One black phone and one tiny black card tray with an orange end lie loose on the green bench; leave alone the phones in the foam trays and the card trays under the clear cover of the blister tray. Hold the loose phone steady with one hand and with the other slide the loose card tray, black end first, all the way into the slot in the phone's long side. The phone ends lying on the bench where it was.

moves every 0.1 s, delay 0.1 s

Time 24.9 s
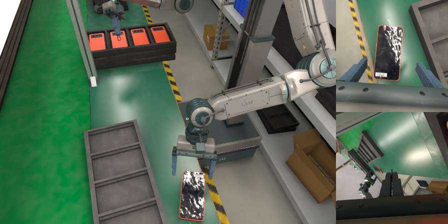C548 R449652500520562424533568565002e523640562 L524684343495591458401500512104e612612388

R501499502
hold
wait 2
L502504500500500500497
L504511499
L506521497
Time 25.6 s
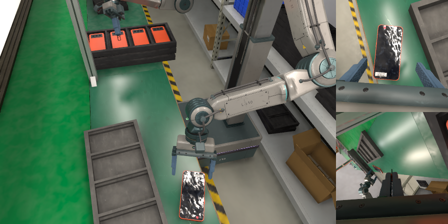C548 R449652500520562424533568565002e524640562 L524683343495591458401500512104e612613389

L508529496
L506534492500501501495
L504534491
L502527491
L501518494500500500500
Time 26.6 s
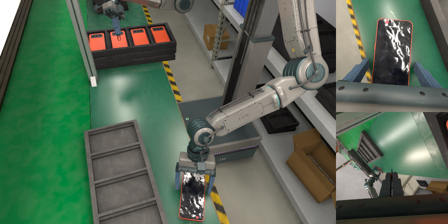C548 R449652500520562424533568565002e524640562 L526700339494591459401500513096e608620395

L500498501500500500460
L500498501500500500460
L500498501499500500490
L500498501499500500490
L501498501500500500490
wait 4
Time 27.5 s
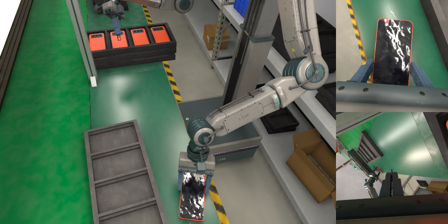C548 R449652500520562424533568565002e524640562 L526700339494591459401500513078e608620395

hold
L497489502
L494478505501501500500
L492464514503502500500
L494454526506504500500
L493449540509506500500
R501498502 L491449551512508499500
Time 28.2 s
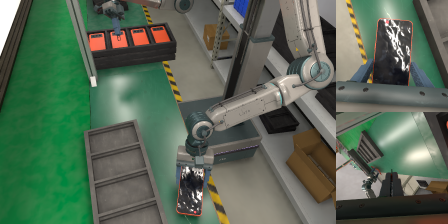C548 R449652500520562424533568565002e524640562 L524692342494592461401499514078e610616391

L487450559514509499500
L485452563515510499500
L483453564515511499500
L483455566514512499500
L483456567514512499500
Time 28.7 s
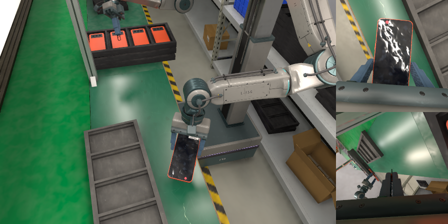C548 R449652500520562424533568565002e523640562 L519673363491597479403497526078e613607384

L483457568515513500500
L481459569515513500500
L479461569515514501500
L476464570515515502500
L473467570515516503500
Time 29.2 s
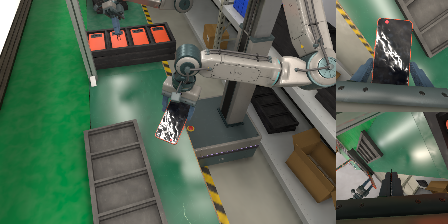C548 R449652500520562424533568565002e524640562 L511658389490599500409491541078e607611386

L468470570515517505500
L464474570514517506500
L460478569514517508500
L457482568514517509500
L456485567514517510500
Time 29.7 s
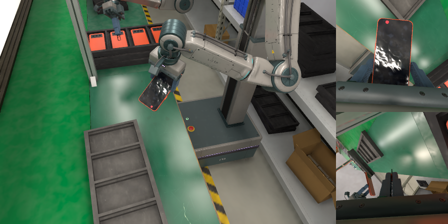C548 R449652500520562424533568565002e524640562 L498647416486597522421476557078e590628401

L456487567514517510500
L457489567514517511500
L458490569513517511500
L461492570513517512500
L463493572513518512500
